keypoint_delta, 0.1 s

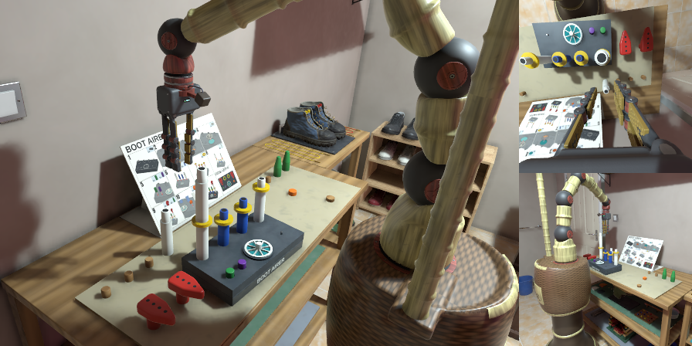R -166 412 862, 0 100 -2, -62 -2 -78, 36. Camera 741, 3 45 89, 100 -6 0

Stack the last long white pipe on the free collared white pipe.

R474543518498500502497500502
